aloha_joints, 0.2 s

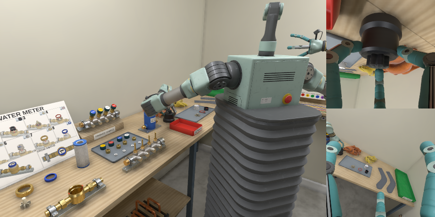R joints -3 62 75 119 -86 96 -127, 303 -421 543, 76 65 -7, 65 -76 -1, 142, tips 0 -82 147, 71 41 147, -71 41 147. L joints 44 45 -48 94 -148 73 118, 612 260 78, 52 -24 -82, -11 93 -35, 59, tips 0 39 145, 42 -18 146, -23 -17 144. Torso joints 472. Base. Camera -705 642 575, 92 -24 -33, -25 -97 0
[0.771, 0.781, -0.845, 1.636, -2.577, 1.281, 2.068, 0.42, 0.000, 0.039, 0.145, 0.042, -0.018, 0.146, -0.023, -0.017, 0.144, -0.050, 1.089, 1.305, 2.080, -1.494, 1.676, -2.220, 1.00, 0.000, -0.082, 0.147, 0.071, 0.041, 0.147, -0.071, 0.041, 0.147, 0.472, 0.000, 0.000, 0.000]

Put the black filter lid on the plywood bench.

[0.772, 0.775, -0.852, 1.625, -2.578, 1.286, 2.064, 0.42, 0.000, 0.041, 0.145, 0.043, -0.018, 0.146, -0.024, -0.017, 0.144, -0.050, 1.090, 1.303, 2.080, -1.494, 1.674, -2.220, 1.00, 0.000, -0.082, 0.147, 0.071, 0.041, 0.147, -0.071, 0.041, 0.147, 0.472, 0.000, 0.000, 0.000]
